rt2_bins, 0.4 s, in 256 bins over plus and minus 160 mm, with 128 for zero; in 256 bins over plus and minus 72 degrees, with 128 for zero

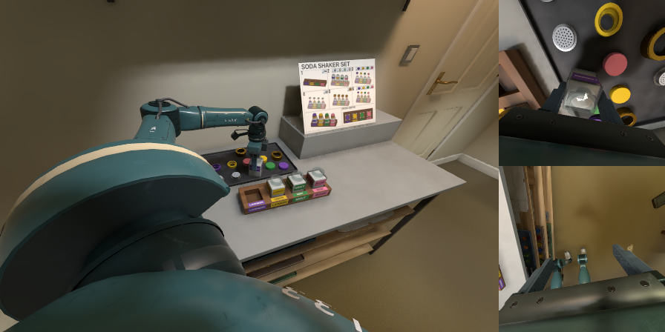R 516 -220 280, 0 0 -100, 0 -100 0, 110. L 433 501 63, 1 0 -100, 78 63 1, 56. Base. Head 54 40. Camera 80 69 513, 45 62 -64, 81 -59 0

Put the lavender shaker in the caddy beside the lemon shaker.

0 128 128 128 128 128 128 0 128 128 135 128 128 127 149 128 128 128 128 128
